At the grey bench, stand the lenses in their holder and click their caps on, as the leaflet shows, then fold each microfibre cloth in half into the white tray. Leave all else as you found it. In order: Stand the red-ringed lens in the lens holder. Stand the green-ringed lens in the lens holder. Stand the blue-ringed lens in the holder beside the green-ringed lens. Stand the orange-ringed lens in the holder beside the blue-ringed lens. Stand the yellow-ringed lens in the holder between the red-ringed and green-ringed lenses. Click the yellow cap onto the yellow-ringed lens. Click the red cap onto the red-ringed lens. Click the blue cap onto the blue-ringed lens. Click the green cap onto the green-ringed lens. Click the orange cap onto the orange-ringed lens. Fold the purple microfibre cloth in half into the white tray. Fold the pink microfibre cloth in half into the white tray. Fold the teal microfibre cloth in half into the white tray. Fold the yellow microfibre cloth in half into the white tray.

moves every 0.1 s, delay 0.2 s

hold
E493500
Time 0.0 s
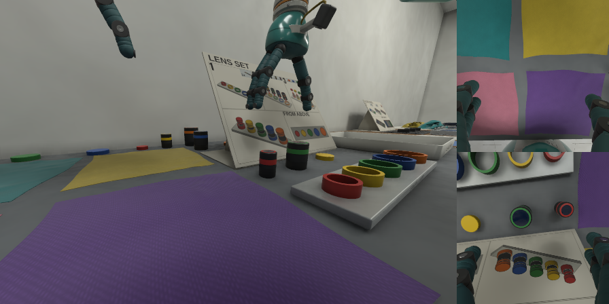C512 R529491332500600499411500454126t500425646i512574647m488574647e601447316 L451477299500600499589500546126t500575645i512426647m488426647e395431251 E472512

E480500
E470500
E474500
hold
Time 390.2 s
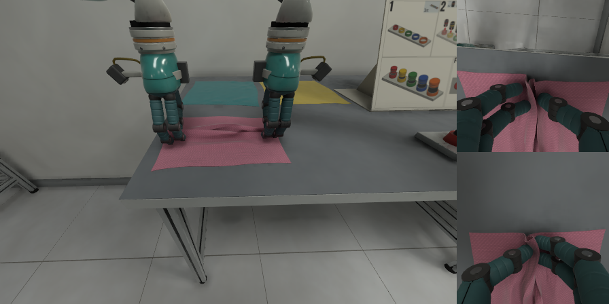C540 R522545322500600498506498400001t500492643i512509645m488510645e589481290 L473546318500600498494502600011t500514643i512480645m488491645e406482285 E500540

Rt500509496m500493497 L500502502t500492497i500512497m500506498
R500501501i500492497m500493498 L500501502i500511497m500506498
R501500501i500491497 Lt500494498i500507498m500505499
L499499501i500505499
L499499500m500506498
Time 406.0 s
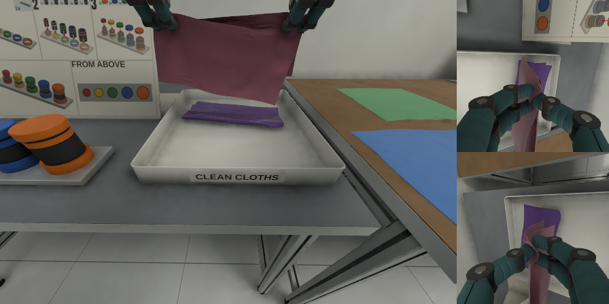C540 R526497327500591542500542409000t500494644i512507646m488506645e598455289 L476498327500591542499458591000t500507644i512494645m488496646e403456288 E500540

hold
hold
hold
hold
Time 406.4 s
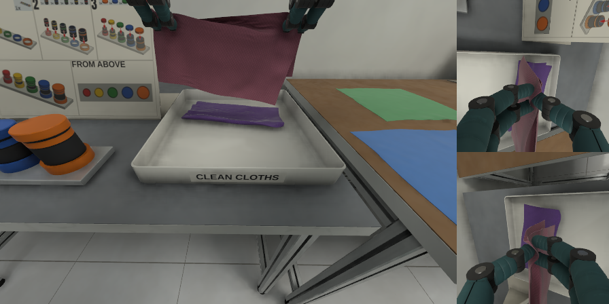C540 R526497327500591542500542409000t500494644i512507646m488506645e599455289 L476498327500591542499458591000t500507644i512494645m488496646e403456288 E500540

hold
R501503499500500498500 L501505499500500498500
R501505498500500497500 L502511498500500497500
R500506497500500496500 L501514497500500496500
R501506497500500496500 L502514497500500496500
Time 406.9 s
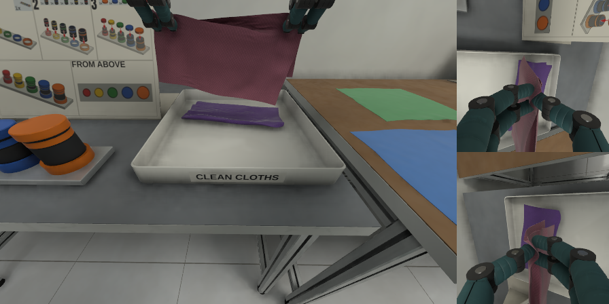C540 R526497327501591542501542409000t500494644i512507646m488506645e598455290 L476499327501591542499458591000t500507644i512494645m488496646e403456288 E500540

R501506498500500496500m500493497 L502514497500500496500
R501506498500500495500 L502514498500500495500
R501506497500500495500 L501513498500500495500
R502507497500500496500 L502513497500500496500
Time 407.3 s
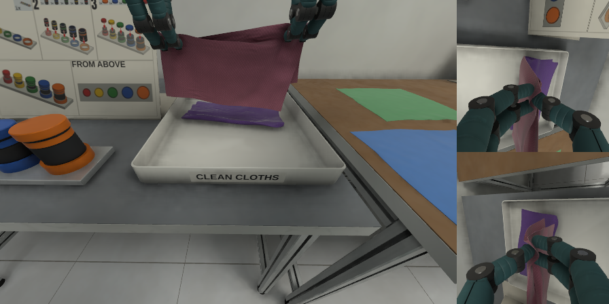C540 R526500326506591542503542409000t500494644i512507646m488506645e596456291 L477505325506591542496458591000t500507644i512494645m488496646e400461287 E500540

R502507497500500496500 L502514497500500496500
R501507498500500496500 L502514497500500496500
R501506498500500496500 L502513498500500496500
R501506498500500496500 L502514497500500495500
